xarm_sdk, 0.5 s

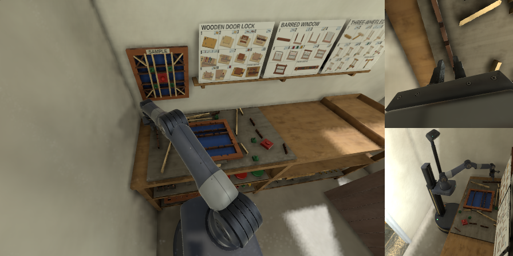R 675 318 78, 12 1 -99, 11 -99 0, 22. Base. Head -8 48. Camera 19 143 769, 66 -10 -74, -15 -99 0
arm.set_servo_cartesian([675.0, 318.1, 78.0, -179.9, -6.9, 6.2])
arm.set_gripper_position(171)
base.move(0.0, 0.0, 0.0)
head.move(-8.5, 47.9)

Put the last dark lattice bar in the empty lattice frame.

arm.set_servo_cartesian([680.9, 313.8, 40.4, -179.9, -6.9, 6.7])
base.move(0.0, 0.2, 0.0)
